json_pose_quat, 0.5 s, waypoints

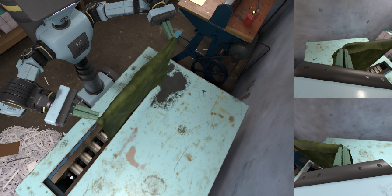R 612 -301 1321, 84 39 -37, 42 -91 0, 2. L 620 153 1302, 83 -42 -37, -46 -89 0, 3. Camera 814 -338 1803, -20 35 -91, 81 58 5
{"right": {"position": [0.612, -0.301, 1.321], "rotation": [0.120, -0.809, -0.178, -0.548], "gripper": 0.002}, "left": {"position": [0.620, 0.153, 1.302], "rotation": [0.132, 0.806, -0.193, 0.544], "gripper": 0.003}}

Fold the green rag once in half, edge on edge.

{"right": {"position": [0.682, -0.303, 1.257], "rotation": [0.095, -0.816, -0.140, -0.553], "gripper": 0.003}, "left": {"position": [0.689, 0.153, 1.238], "rotation": [0.114, 0.813, -0.165, 0.546], "gripper": 0.004}}
